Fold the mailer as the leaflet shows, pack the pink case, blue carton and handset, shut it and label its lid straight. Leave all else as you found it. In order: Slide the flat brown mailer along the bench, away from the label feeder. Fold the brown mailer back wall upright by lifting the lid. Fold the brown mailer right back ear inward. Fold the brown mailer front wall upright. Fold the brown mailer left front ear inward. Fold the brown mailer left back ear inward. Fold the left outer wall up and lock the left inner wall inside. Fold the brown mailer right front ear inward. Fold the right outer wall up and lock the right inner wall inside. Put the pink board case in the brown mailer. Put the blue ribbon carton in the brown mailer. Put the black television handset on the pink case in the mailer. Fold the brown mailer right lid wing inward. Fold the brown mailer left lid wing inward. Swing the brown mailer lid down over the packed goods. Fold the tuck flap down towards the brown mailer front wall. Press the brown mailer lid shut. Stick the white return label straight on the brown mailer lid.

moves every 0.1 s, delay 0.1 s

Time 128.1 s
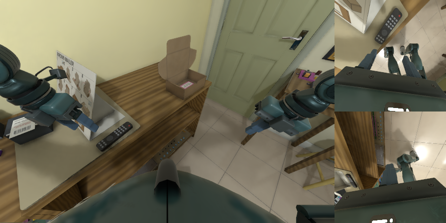C545 R567583307473595515583531453000e632539243 L433573303520597511596483479073e365542254 E500545

B488529476
B489527477
B489526478
B490524480
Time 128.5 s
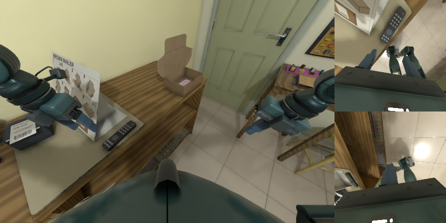C545 R567583307473595515583531453000e632539243 L433573303520597511596483479073e365542254 E500545

B491522481
B492520483
B492519484
B493517486
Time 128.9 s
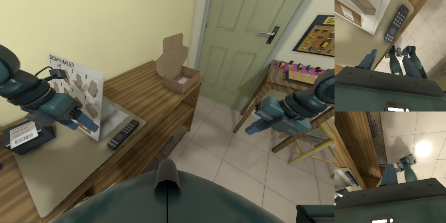C545 R567583307473595515583531453000e632539243 L433573303520597511596483479073e365542254 E500545

B494515488
B495512489
B496510491
B496508493
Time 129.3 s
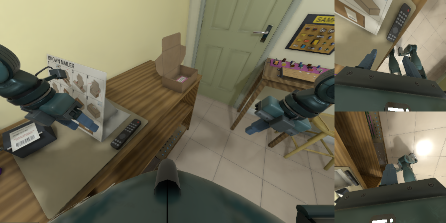C545 R567583307473595515583531453000e632539242 L433573303520597511596483479073e365542254 E500545

B497507495
B498505496
hold
hold
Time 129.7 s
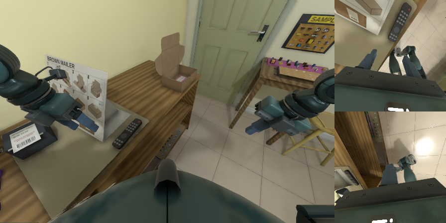C545 R567583307473595515583531453000e632539243 L433573303520597511596483479073e365542254 E500545

L499500501500499500500
L493501504499492500500
L486502508497484500500
L479503511496477500500
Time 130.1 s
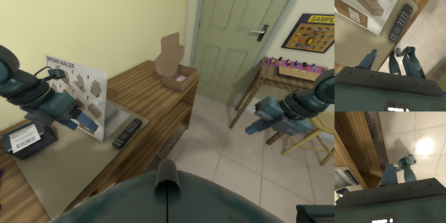C545 R567583307473595515583531453000e632539243 L431573304519597512598482487073e364542253 E500545

L475504514496473500500
L473504515496471501500
L473504515495470501500
L473504515495470500500
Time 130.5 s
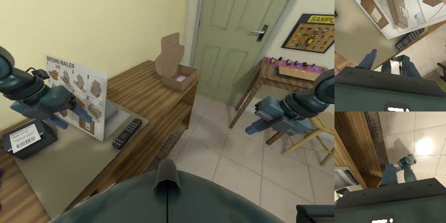C545 R567583307473595515583531453000e632539243 L421574310515598512596483523073e364541251 E500545

L472504515495470500500
L471504514496471501500
L471504514496471501500
L469504514496471501500
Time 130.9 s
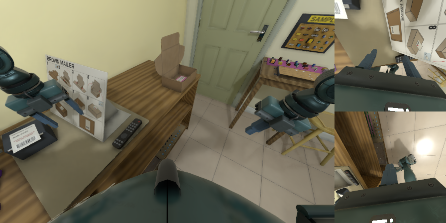C545 R567583307473595515583531453000e632539243 L407576317509599510571487569073e364542250 E500545

L467504513496471501500
L464505512496472501500
L462505511497473500500
L457506510497473500500
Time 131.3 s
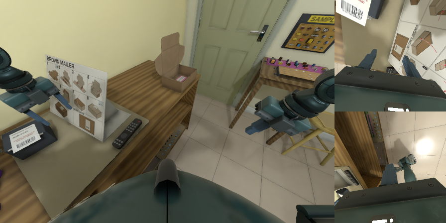C545 R567583307473595515583531453000e632539243 L394578322505600507539492592073e364542251 E500545

L452507509497473501500
L447508507498474501500
L443508506498475501500
L441507505498475502500
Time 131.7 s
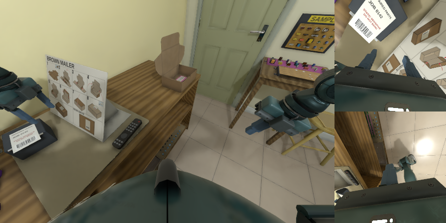C545 R567583307473595515583531453000e632539242 L373581326503600504499496600073e364543251 E500545

L441507506499475502500e502500511
L441507506499475501500e504499518
L442507506499476501500
L451506505499479502500
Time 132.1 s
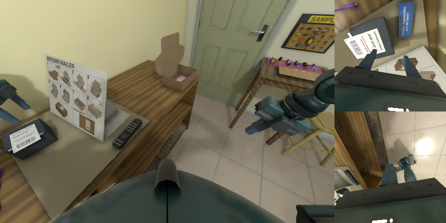C545 R567583307473595515583531453000e632539243 L346585328501600501461499592073e365543256 E500545

L463505504499484502500
L480502503500492501500
L494500502500498501500
hold
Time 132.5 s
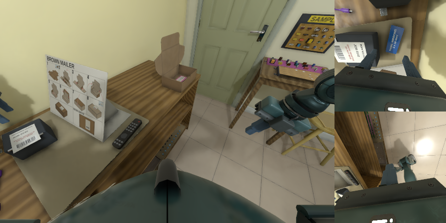C545 R567583307473595515583531453000e632539242 L330587329501600500439501579073e369544266 E500545

hold
hold
hold
L495514500
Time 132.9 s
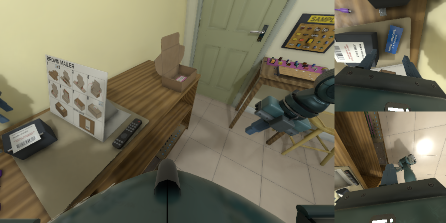C545 R567583307473595515583531453000e632539243 L330587329500600500439500579073e369543267 E500545

L491530501
L492538501
L494539501
L497536500
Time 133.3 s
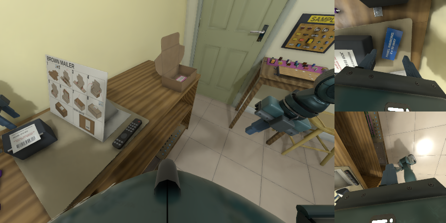C545 R567583307473595515583531453000e632539242 L327600329500600500439500580073e370547269 E500545

L499530500
L500522500
L500515500500501500497
L500507500
